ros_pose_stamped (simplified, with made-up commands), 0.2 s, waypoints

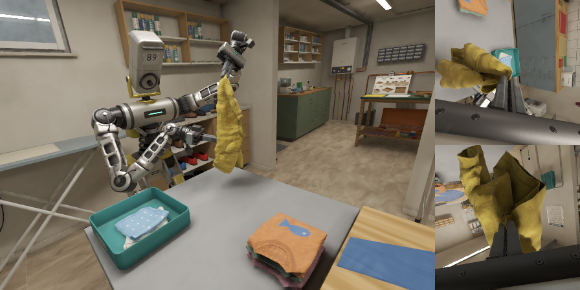R 450 87 212, 83 53 -19, -53 84 0, 2. L 487 120 468, 20 -69 -69, -33 -71 62, 3. Base. Camera 1044 -481 460, -69 66 -31, 71 70 -7
right_pose: {position: {x: 0.4505, y: 0.0873, z: 0.2116}, orientation: {x: -0.215, y: 0.742, z: 0.177, w: 0.610}}
right_gripper: {position: 0.0024}
left_pose: {position: {x: 0.4870, y: 0.1199, z: 0.4677}, orientation: {x: 0.912, y: -0.121, z: 0.156, w: 0.360}}
left_gripper: {position: 0.0029}
base: {forward: 0.0000, left: 0.0000, turn_left: 0.000}

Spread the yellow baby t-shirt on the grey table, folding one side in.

right_pose: {position: {x: 0.4490, y: 0.0859, z: 0.2117}, orientation: {x: -0.217, y: 0.742, z: 0.178, w: 0.608}}
right_gripper: {position: 0.0000}
left_pose: {position: {x: 0.4865, y: 0.1202, z: 0.4678}, orientation: {x: 0.913, y: -0.115, z: 0.157, w: 0.358}}
left_gripper: {position: 0.0000}
base: {forward: 0.0000, left: 0.0001, turn_left: 0.000}
